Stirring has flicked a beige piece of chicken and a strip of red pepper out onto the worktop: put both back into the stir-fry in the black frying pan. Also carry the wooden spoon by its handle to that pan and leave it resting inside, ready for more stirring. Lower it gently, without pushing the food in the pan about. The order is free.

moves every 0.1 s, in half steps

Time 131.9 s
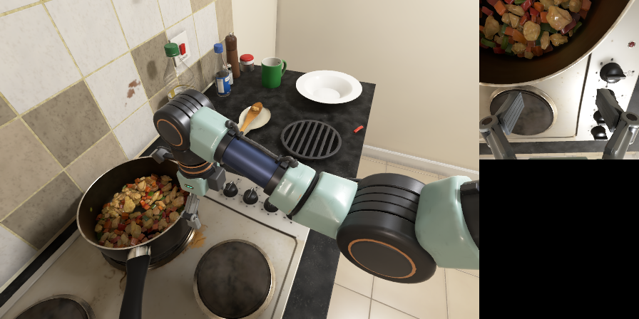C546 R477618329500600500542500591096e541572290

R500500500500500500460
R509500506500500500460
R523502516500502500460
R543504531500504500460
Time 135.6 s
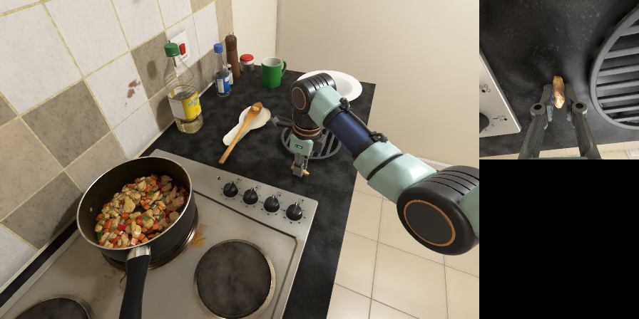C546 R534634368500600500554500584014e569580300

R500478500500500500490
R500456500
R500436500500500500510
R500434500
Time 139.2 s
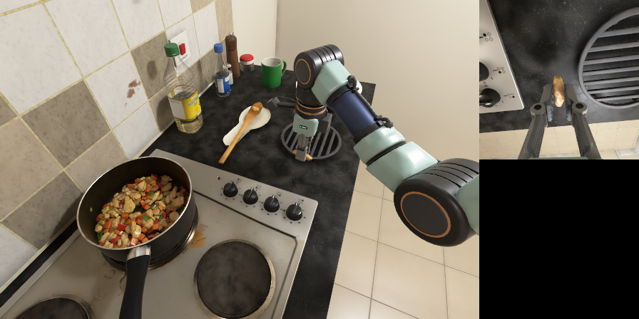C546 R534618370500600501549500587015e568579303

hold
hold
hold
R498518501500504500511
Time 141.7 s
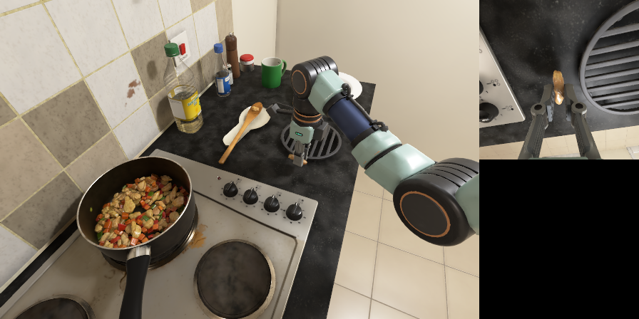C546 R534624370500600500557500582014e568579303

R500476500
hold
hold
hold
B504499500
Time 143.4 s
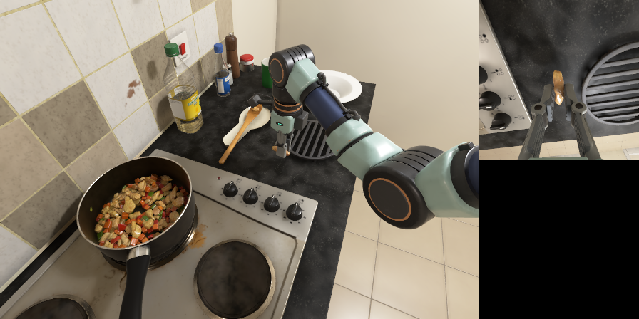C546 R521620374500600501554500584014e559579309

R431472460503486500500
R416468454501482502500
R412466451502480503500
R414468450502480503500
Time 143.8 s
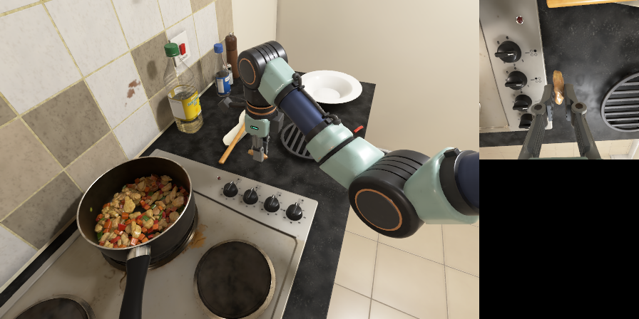C546 R504614364498600503542498591014e552578306

R410468448502480503500
R411470450501482502500
R409472447500480503500
R411474450498480501500
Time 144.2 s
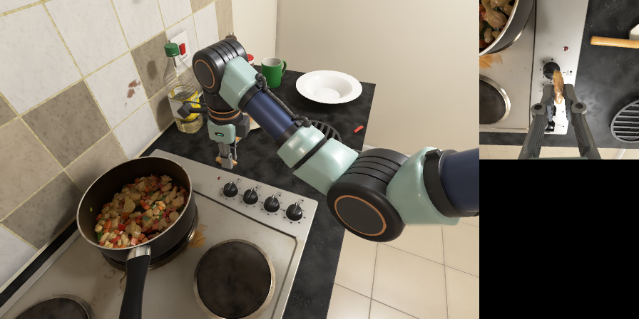C546 R486608354497600504529498596014e543575303

R411478450498480501500
R407482448497480500500
R406488446497480500500
R408494449499482498500
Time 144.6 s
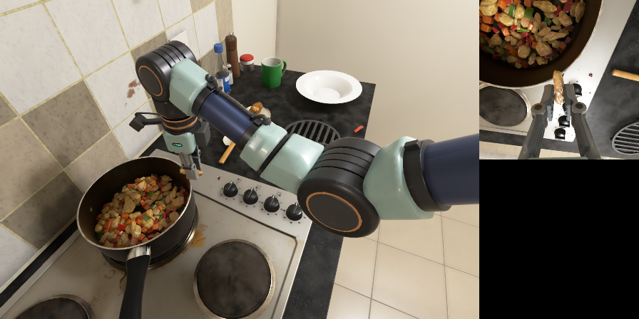C546 R467605343498600502515499599014e531568302

R409506447499480498500
R419532454499480498500
R438558463497482500500
R463572479497484500500
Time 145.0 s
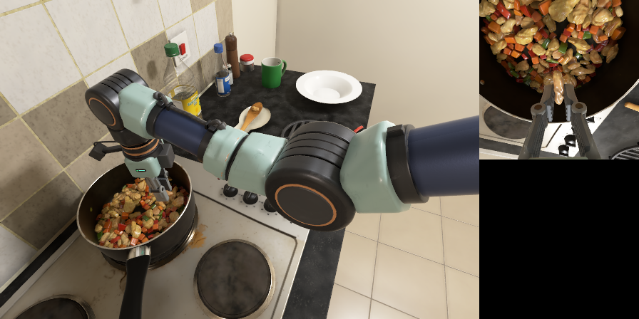C546 R451613334500600500501500600014e520559299

R484572491500488500500
R497560500500492500500
R500542500500498500513
R500520503
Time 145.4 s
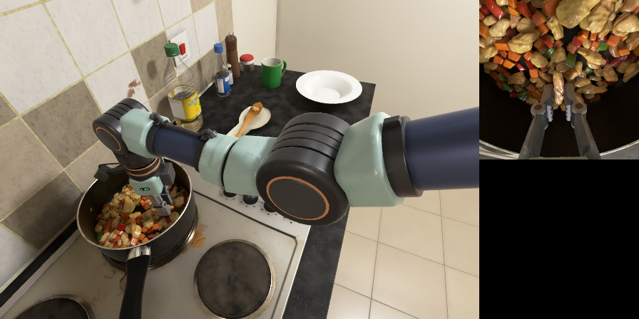C546 R450623333501600500497500600014e517556299

hold
hold
hold
hold
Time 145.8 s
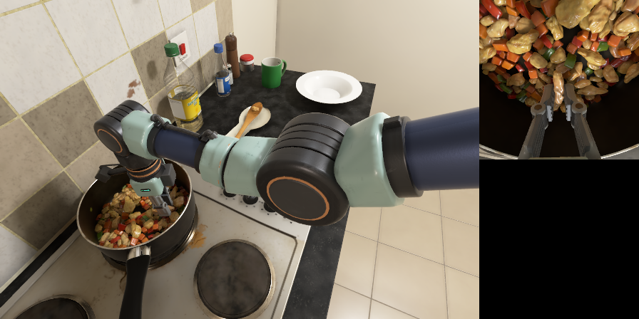C546 R450624333501600500497500600016e517556299

hold
hold
hold
hold
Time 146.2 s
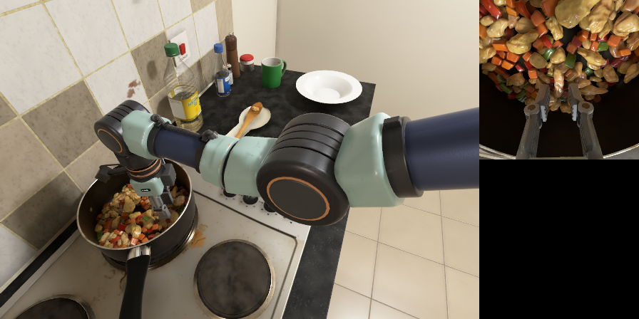C546 R450624333501600500497500600027e518556299

hold
hold
hold
hold
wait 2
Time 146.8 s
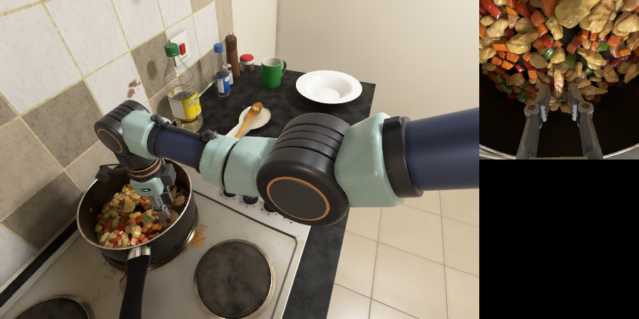C546 R450624333501600500497500600027e518556299

hold
hold
hold
hold
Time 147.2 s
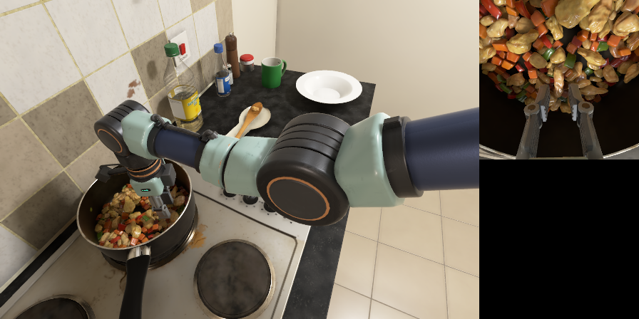C546 R450624333501600500497500600027e518556299

R504480502501498502497
R508458504500494503500
R516432509500492503500
R526416516502490503500
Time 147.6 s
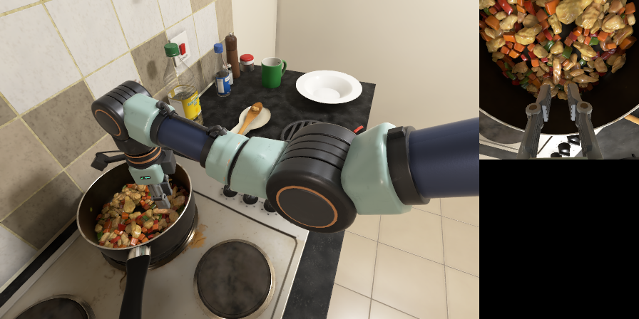C546 R452613335498600501493499600024e520560299

R549426529502490503500
R574450543502490503500
R590478552504488502500
R599496555505488504500
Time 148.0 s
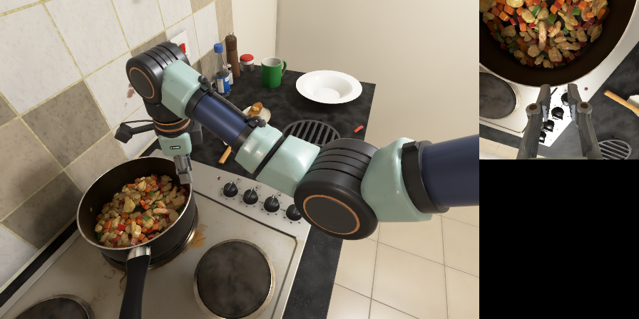C546 R467604343495600503485496599024e530567300

R599508555506488501500
R601510557506490501500
R601512557504490499500
R603516557504488499500
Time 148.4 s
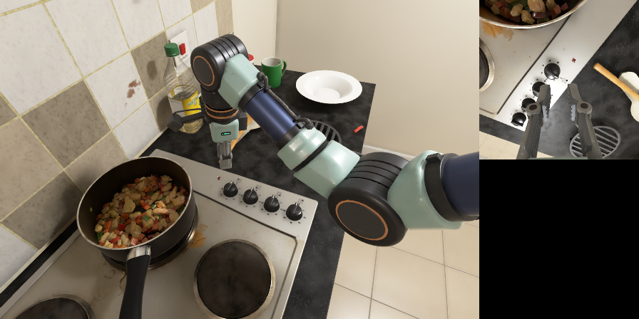C546 R488606355492600506477492597024e543575302

R598518556505488497500
R599518555504490495500
R597516554501490494500
R599516555501488494500
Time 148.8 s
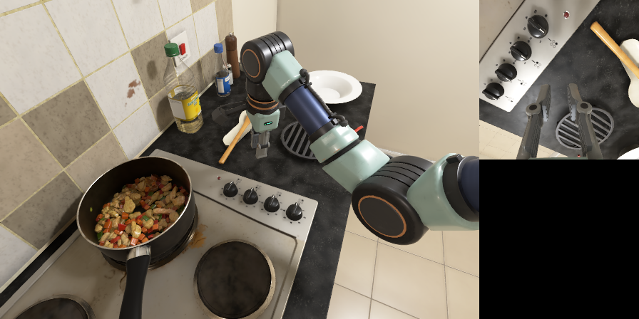C546 R508609366494600507469491595024e553579304

R601516557501488494500
R599516555498488494500
R599516555498490494500
R596514553498490494500
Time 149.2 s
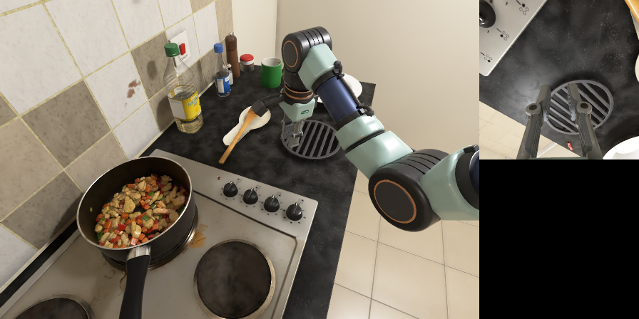C546 R529613377497600505461494592024e561580308

R597516554497488495500
R595514556497488495500
R597514554497490495500
R598516553497490495500
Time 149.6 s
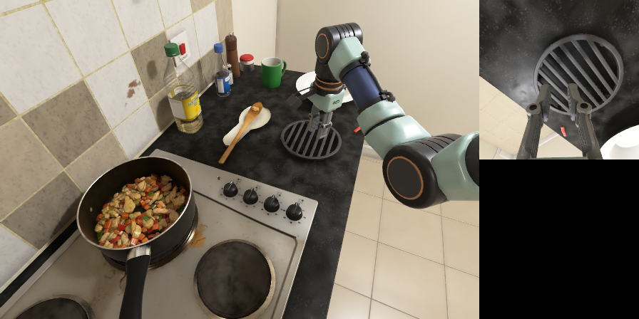C546 R549616389499600502454498589024e568577315

R597514554498488497500
R598516556499488498500
R594516554499490498500
R597518554499490498500
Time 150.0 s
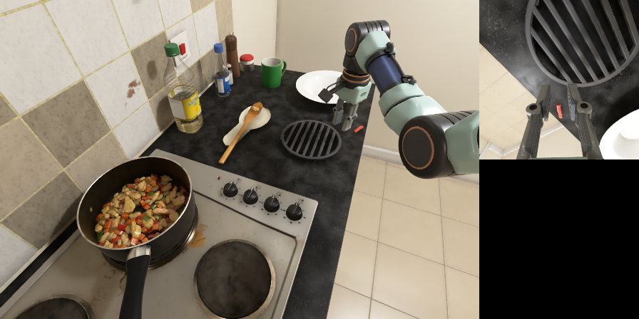C546 R570620400500600500446500584024e575572323

R593524552500488500500
R582530548502490499500
R561528535502492499500
R542520525502494499500
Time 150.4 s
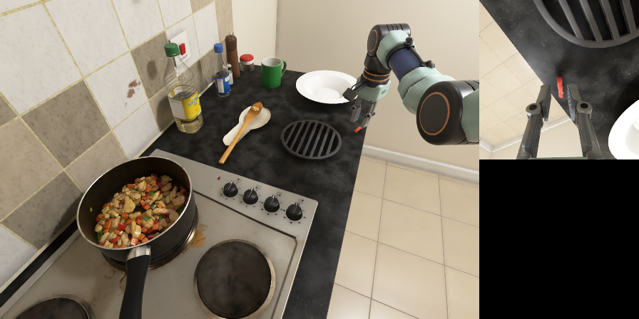C546 R585625408500600499441501581024e583564332

R519512513
hold
hold
hold
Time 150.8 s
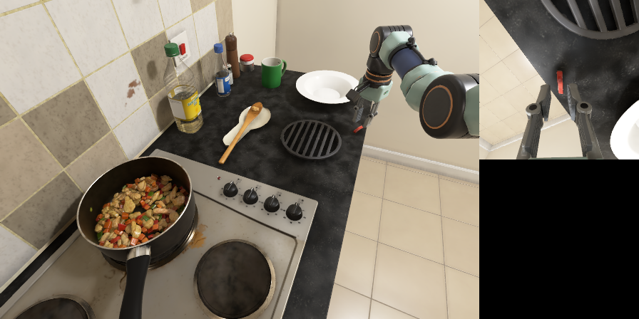C546 R587626410500600500440500580024e584562333

hold
R500516500
R498530501500498500500
R500536503500496500500
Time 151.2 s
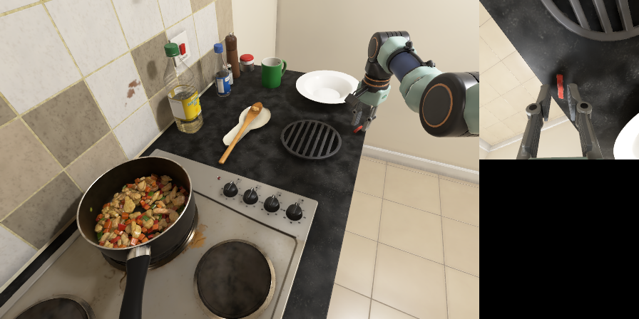C546 R587630410500600499439500580024e584562334

R500532503
R501520502
hold
hold
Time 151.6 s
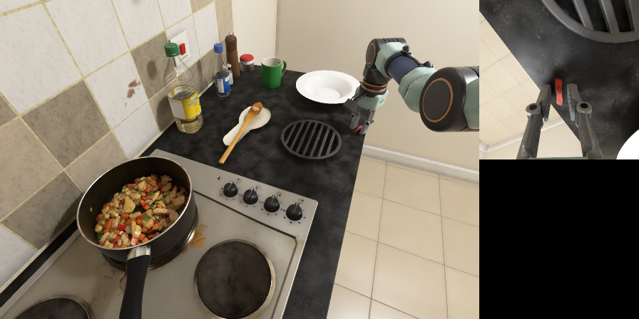C546 R587633410500600500439500579023e584560335

R500502500500500500490
R500502500500500500490
R502502499500500500490
R502502496500500500493
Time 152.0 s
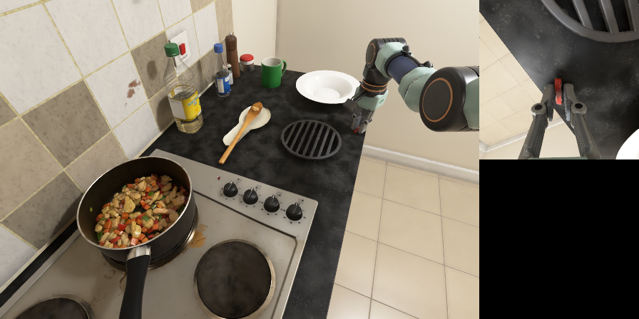C546 R587634410500600500438500579012e584560335

R500502497
hold
hold
hold
hold
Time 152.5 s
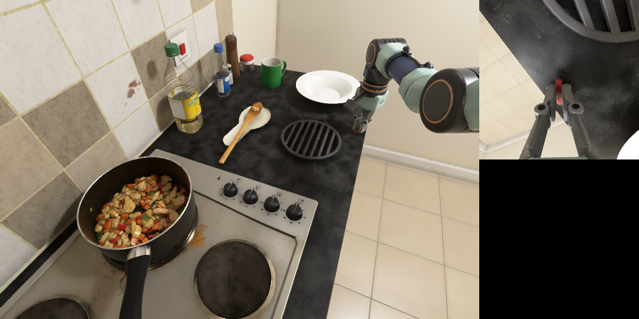C546 R587634410500600500438500579007e584561335

R500492500
R500482500
R500472500
R500468500
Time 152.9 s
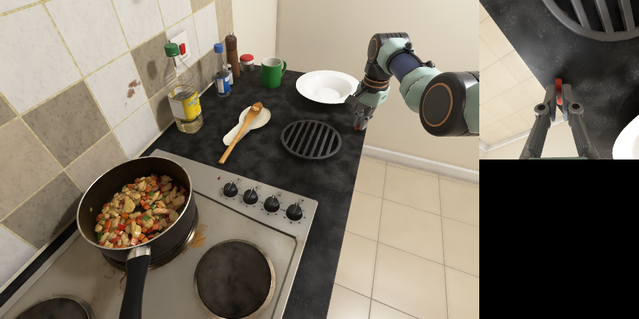C546 R587629410500600500438500579007e584562334

R500478500
hold
hold
hold
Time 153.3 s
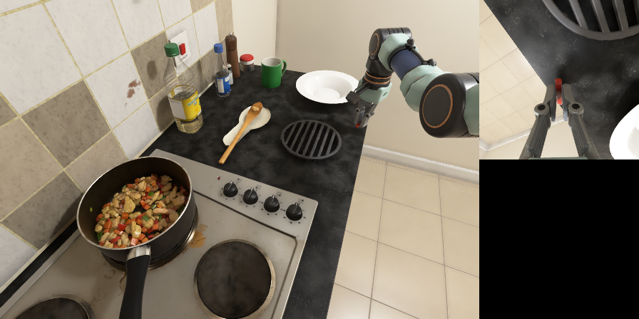C546 R587628410500600500439500579007e584562334

R496480498500504500500
R491458494502508499500
R476436487503514500500
R458428475503518500500
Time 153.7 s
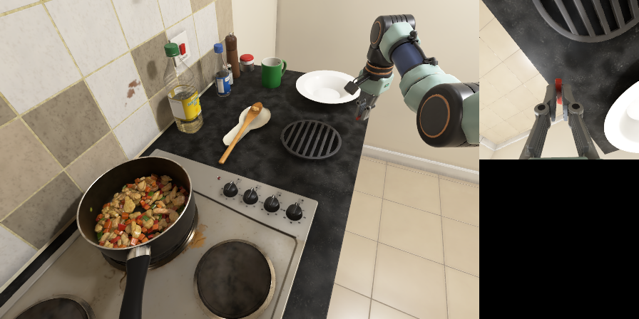C546 R584618408500600502445498583007e583565331

R435438460503522500500
R418460450504522502500
R405480442507522503500
R404490440507522503500
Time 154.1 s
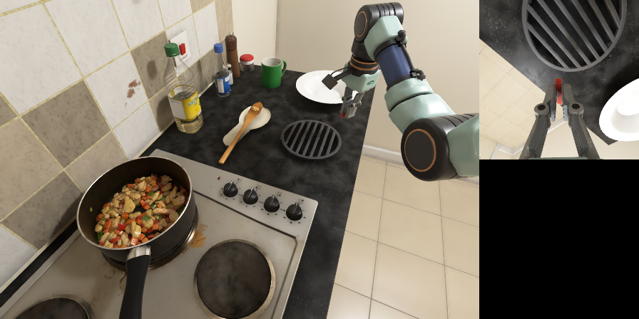C546 R567610398500600507458494591007e576573322

R403494438506524505500
R403494441507524507500
R402496440506522508500
R400496438504522509500
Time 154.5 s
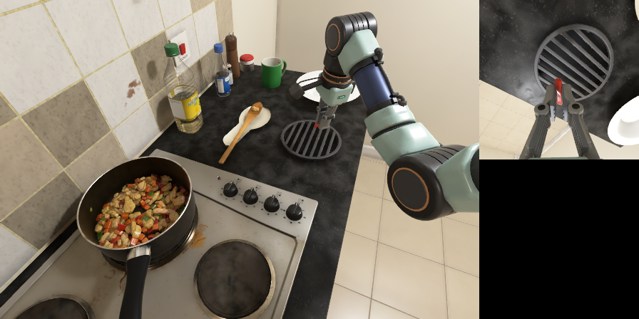C546 R546609385497599512474487596007e569580311

R405494442502522510500
R405494442502522510500
R400494438500522510500
R404494440500522510500
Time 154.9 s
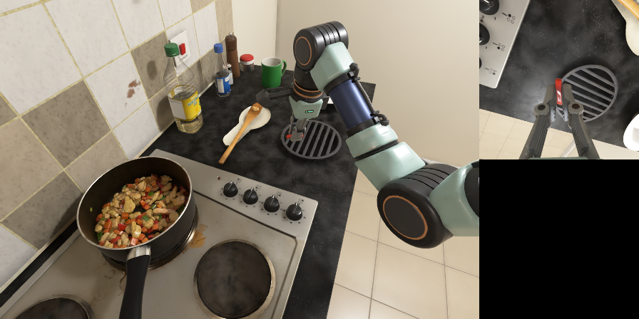C546 R527607373493599515491485598007e564583304

R402494440497522510500
R403494438497522510500
R402492440494522509500
R402494440494522509500
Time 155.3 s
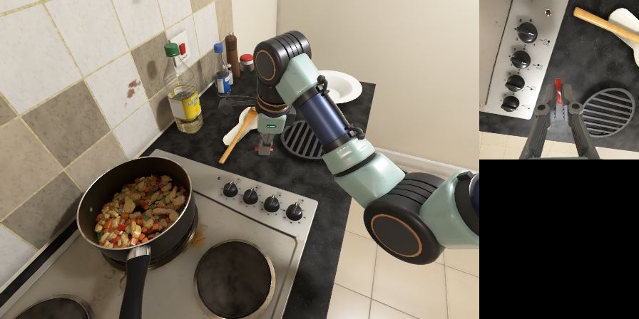C546 R507606360490598514507487599007e557583299

R403494441493522507500
R403494438492522506500
R404494440491522504500
R405494442491520504500
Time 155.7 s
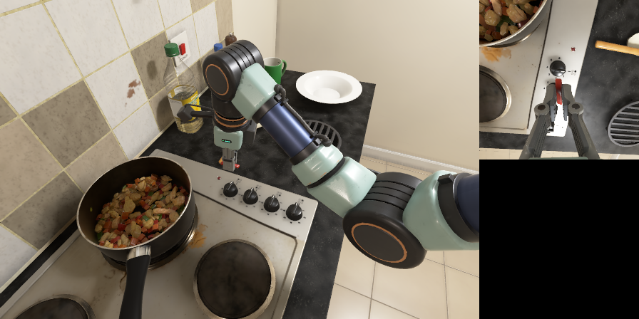C546 R487605348489599511524492597007e547580297

R404496440490522502500
R403496438490522500500
R404498440490522497500
R404500440489522495500
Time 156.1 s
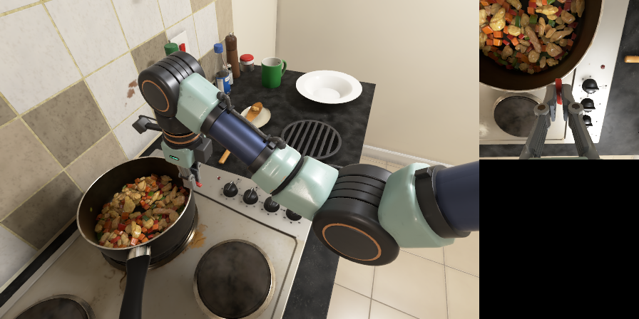C546 R466604335492599506539498592007e535574295

R404504440491522494500
R408512442491522494500
R412532444494522495500
R421552450494522495500
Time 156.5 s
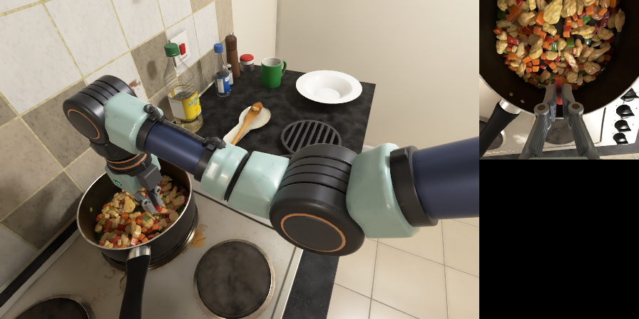C546 R448609323498600501553500585007e521563293

R445568463497520495500
R463570479499516498500
R483558490500508500500
R494540499498502501512
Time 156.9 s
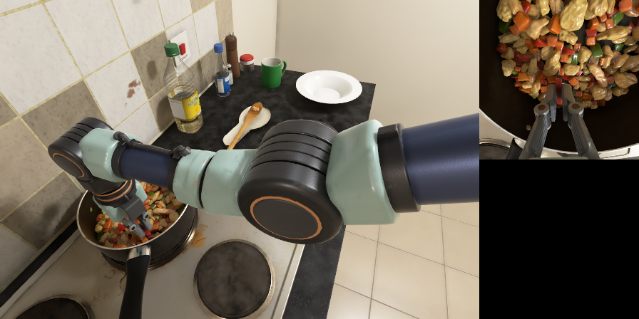C546 R441622319501600500561499579007e512553292

R498522501
hold
hold
hold
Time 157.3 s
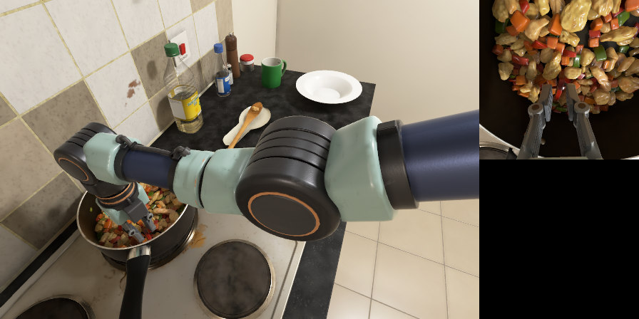C546 R441624319500600500561500580019e512552293

hold
hold
hold
R505486507500508500500
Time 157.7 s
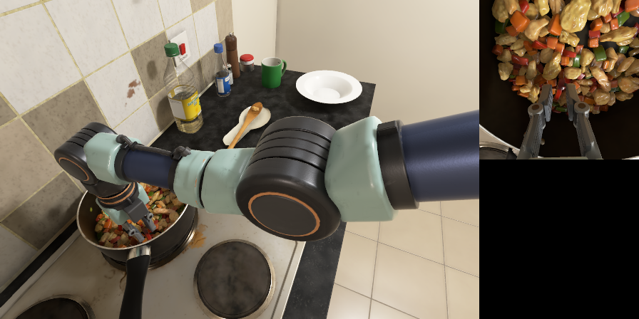C546 R441624319500600500561500579019e512552293

R508468514500516503500
R514448524500524503500
R523436533498532504511
R529432545499536506500
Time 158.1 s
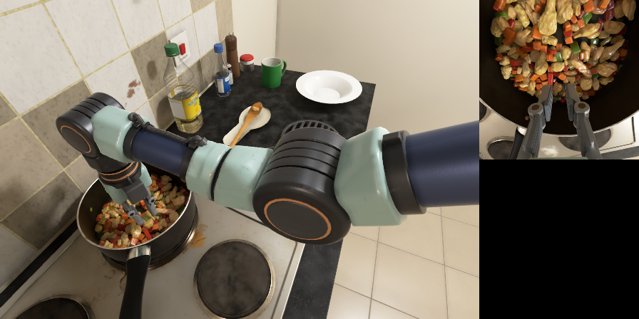C546 R445612324497600499575503566021e516557294

R538440559499538506500
R544458567498538504500
R549474573498538504500
R552488578498540504500
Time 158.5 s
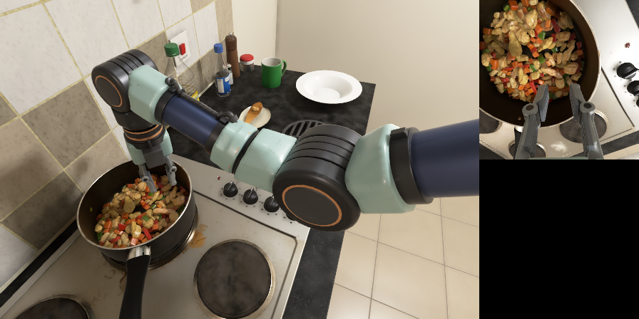C546 R454604338492600500590507544030e522561300

R552498578499540506500
R553506580499540506500
R555510579499538506500
R551514577499538506500
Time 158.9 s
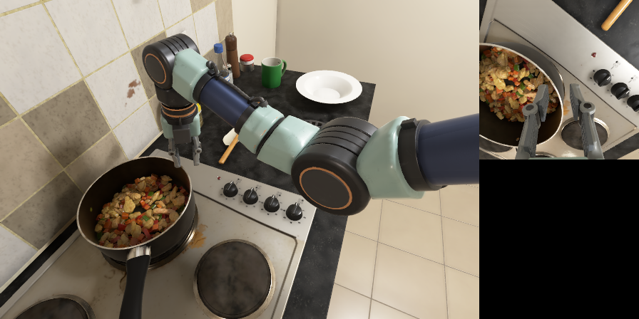C546 R465605355488599501598512517030e530564307

R554520574499538506500
R553526573499538506500
R552528571499538506500
R549536570501538504500
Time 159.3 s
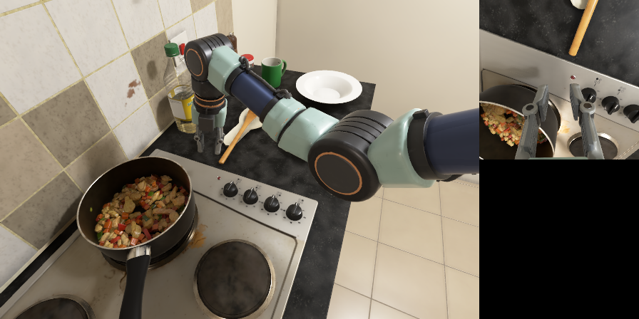C546 R476611370485599504598516489030e537565313

R547542567501538504500
R538550559499536506500
R529556553499534506500
R515550536501526504500
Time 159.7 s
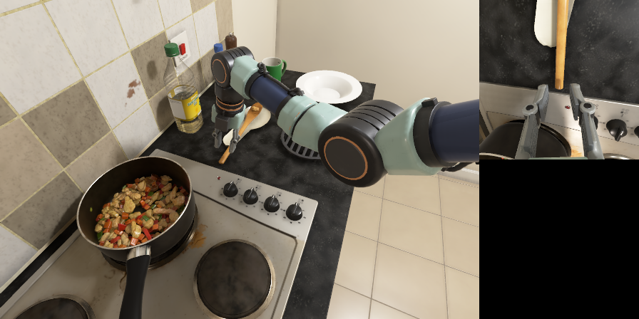C546 R484622382483598506592518464030e541564317

R508538521502518503500
R500520507501510502500
hold
R497500500
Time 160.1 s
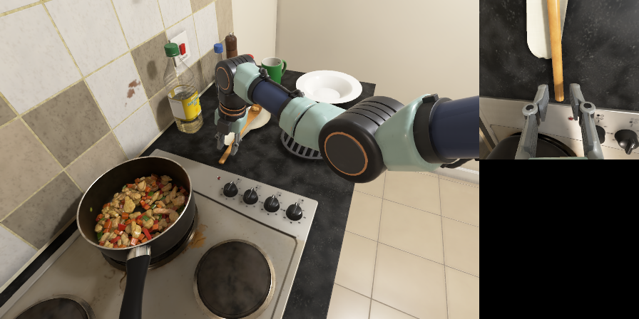C546 R484625384482598508589520459030e541564319

hold
R500502500
R498508501
R497518502
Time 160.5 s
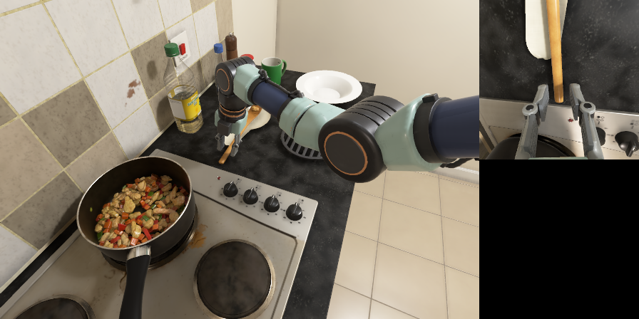C546 R484627384482598508589519459030e541563319

R492524503
R492526503
R494524502
R497520502
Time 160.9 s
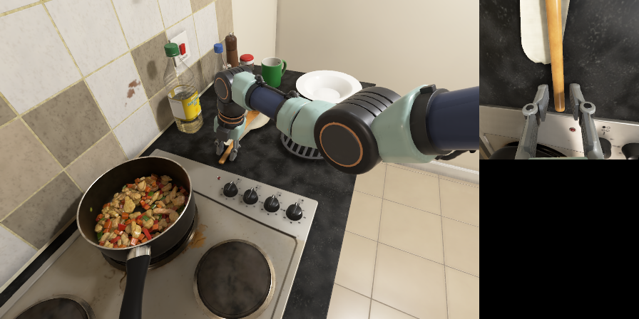C546 R483632384482598508589519459030e540561320

R497510502
R498504501
hold
R502502499500500500477
hold
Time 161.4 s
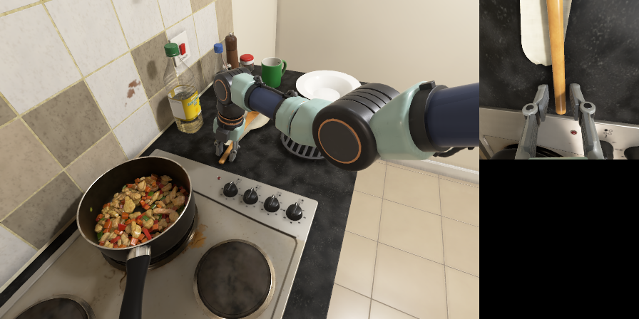C546 R482632384482598508589519459029e539560321

hold
hold
hold
hold
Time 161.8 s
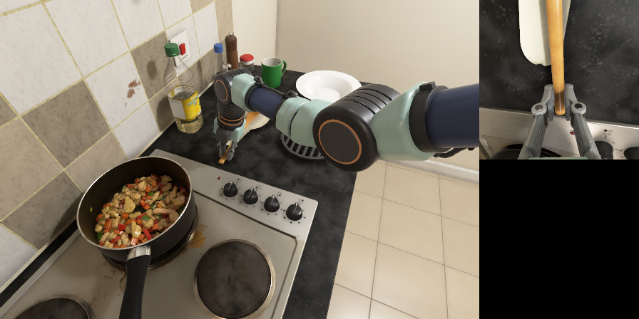C546 R482633384482598508589519459012e539560321

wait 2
R500498500
R500492500
R500482500
R498472501
